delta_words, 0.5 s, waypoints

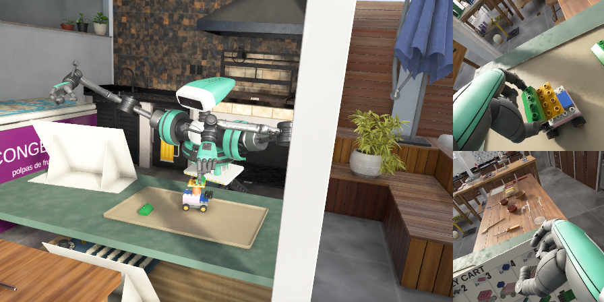R -703 228 1557, 57 57 -59, -72 1 -69, 22, tips 16 21 106, 17 73 107, 6 44 74, -10 40 66, -22 39 59. L -68 440 1267, -2 100 0, 1 0 100, 35, tips 12 -17 124, 15 -88 124, 6 -45 63, -10 -43 56, -22 -42 51. Base. Camera 568, 2 25 97, 100 -7 0

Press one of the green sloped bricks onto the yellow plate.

R down 1 near 1 cw 1 open 1t500500500m500500500r500500500l500500499 L down 1 near 1 tipaway 0 close 15t506458485i506555483m500500500r500501500l501501501 B500500500
